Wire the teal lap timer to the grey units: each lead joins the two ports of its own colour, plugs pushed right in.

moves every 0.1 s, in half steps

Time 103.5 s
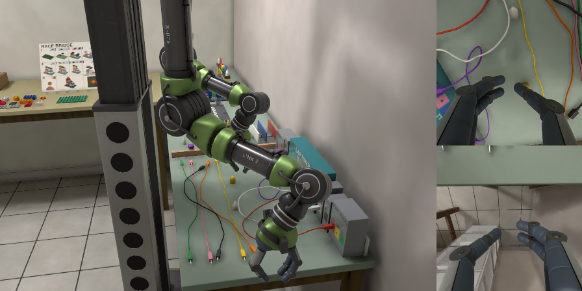C527 R531666411501600500597499524025t500478646i512520647m488521646e480586463 L518666535511599492405513527015t500516646i512485647m488485646e464584586

hold
hold
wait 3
L500502500
hold
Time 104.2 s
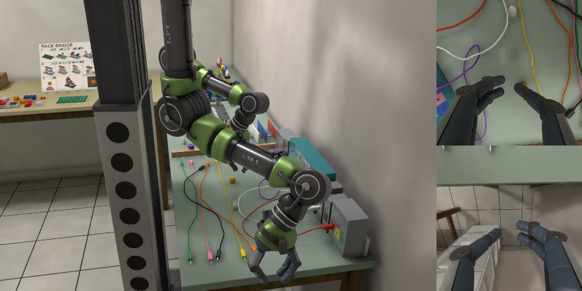C527 R531666411500600500597500524025t500478646i512520647m488521646e480586463 L517666535510599493404512526015t500516646i512485647m488485646e464584586

hold
L500500500
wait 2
B498503502
B491512509
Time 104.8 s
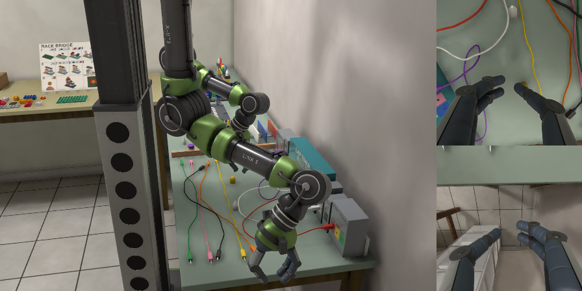C527 R531666411500600500597500524025t500478646i512520647m488521646e480586463 L518666535510599493404512526015t500516646i512485647m488485646e464584586

B482525518
B474537526
B468544532
R493492511 B465548535
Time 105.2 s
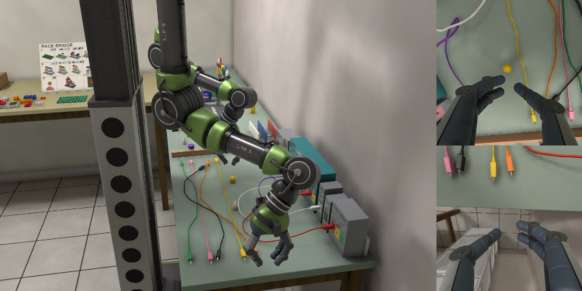C527 R528667429500600500595500530025t500478646i512520647m488521646e473586478 L506667552510599494402511519015t500516646i512485647m488485646e449583600

B465547534
B470541530
B477530523
B487518514
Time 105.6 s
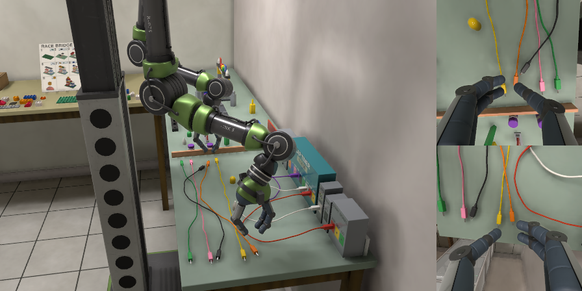C527 R521665454501600499592500539025t500478646i512520647m488521646e464586496 L489666575512599494401512510015t500516646i512485647m488485646e429584615

hold
hold
hold
L501500502
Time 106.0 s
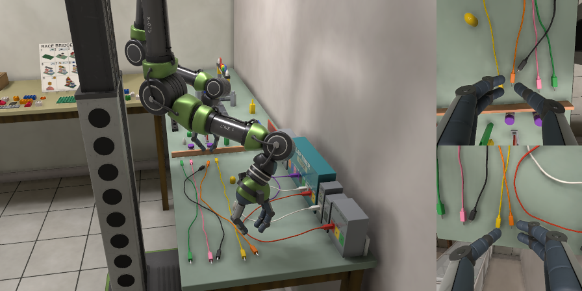C527 R522667454500600500592500539025t500478646i512520647m488521646e463586497 L489666575511599494401512510015t500516646i512485647m488485646e427584616

hold
hold
hold
hold
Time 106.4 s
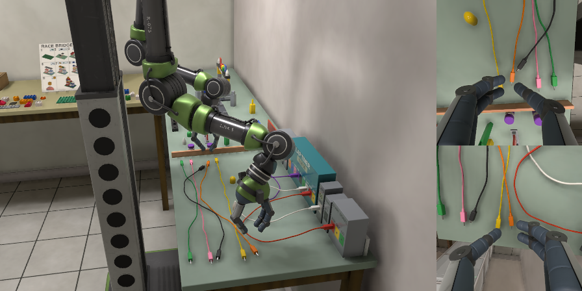C527 R522666455500600500592500539025t500478646i512520647m488521646e463586497 L488666575511599494401512509015t500516646i512485647m488485646e427584616

hold
R502510499 L502510499501500502500t500503500i500497500m500497500
R502520499 L502522499502500506500t500505500i500495500m500495500
R503534500 L500538500507500512500
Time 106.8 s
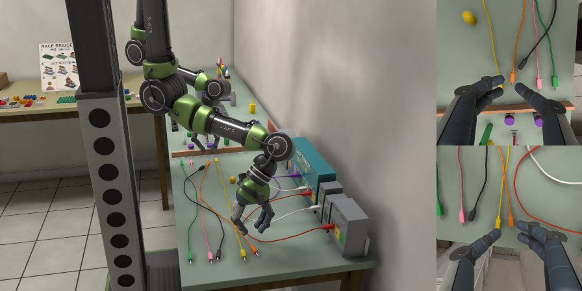C527 R522668455500600500592500539025t500478646i512520647m488521646e464586497 L489668575510599495401511510019t500519646i512483647m488483646e428584616

R503542500 L500544500508498517500
R504540502 L502538499508498517500
R503532500 L502526499507500512500
L499514498503500507500
